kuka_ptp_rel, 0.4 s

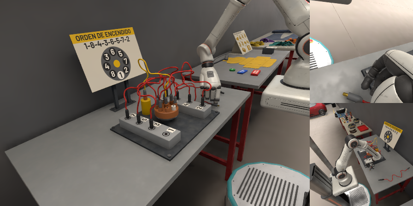R joints -7 30 117 11 63 -155, 435 106 861, 3 -18 -98, -58 80 -16, 15, tips 25 41 154, 24 93 156, 9 62 105, -14 57 94, -31 55 85. Torso joints 587. Base. Camera 40 1052 1328, 61 -67 -43, -76 -65 -7

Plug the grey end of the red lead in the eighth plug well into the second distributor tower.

PTP_REL {A1 -0.46, A2 1.84, A3 -0.09, A4 1.84, A5 -2.15, A6 -1.07}
GRIP(14.9)
